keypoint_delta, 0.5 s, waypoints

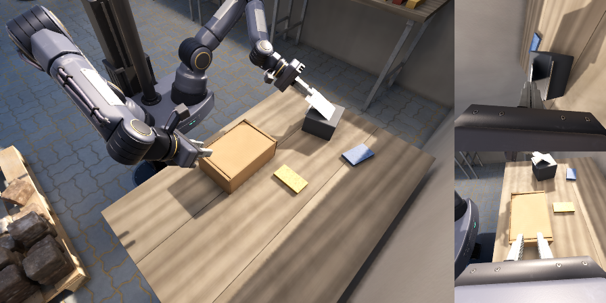R -70 515 413, 52 71 48, 70 -3 -72, 26. L 284 579 714, 77 42 -48, -36 91 22, 0. Base. Camera 706, -1 79 62, 100 1 0

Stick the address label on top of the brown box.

R500500499499500501499501501 L494434492473501465471501462 B500500500
